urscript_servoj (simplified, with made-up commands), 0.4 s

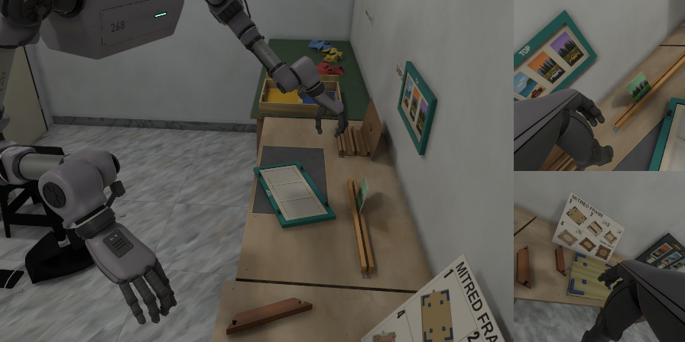R joints -32 14 132 6 -63 11, 311 -308 272, 0 0 -100, 100 0 0, 96, tips 15 -12 123, 26 105 124, 5 106 125, -16 106 122, -40 102 103. L joints -42 57 96 16 -23 53, 297 574 205, -3 1 -100, -96 -29 3, 41, tips 15 -19 124, 23 -73 126, 5 -77 125, -13 -76 122, -34 -76 109. Torso joints 718. Base. Camera 756 -658 849, -44 73 -53, 86 52 0
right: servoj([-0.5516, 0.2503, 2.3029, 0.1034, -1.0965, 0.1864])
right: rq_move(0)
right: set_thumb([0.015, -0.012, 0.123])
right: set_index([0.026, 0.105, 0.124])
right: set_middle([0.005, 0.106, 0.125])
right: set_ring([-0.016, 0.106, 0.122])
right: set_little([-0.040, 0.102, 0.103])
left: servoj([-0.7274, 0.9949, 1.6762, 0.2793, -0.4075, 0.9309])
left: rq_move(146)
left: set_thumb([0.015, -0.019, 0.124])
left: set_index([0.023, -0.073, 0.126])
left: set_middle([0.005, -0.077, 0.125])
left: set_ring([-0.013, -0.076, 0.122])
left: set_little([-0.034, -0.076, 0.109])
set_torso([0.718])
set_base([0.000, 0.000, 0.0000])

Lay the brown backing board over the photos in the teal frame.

right: servoj([-0.5521, 0.2491, 2.3032, 0.1023, -1.0971, 0.1857])
left: servoj([-0.2566, 0.9449, 1.4112, 1.0460, -0.7057, -0.0842])
left: rq_move(187)
left: set_thumb([0.015, -0.025, 0.124])
left: set_index([0.022, -0.066, 0.126])
left: set_middle([0.005, -0.068, 0.125])
left: set_ring([-0.013, -0.065, 0.122])
left: set_little([-0.032, -0.067, 0.109])
set_base([0.000, 0.000, 0.0001])
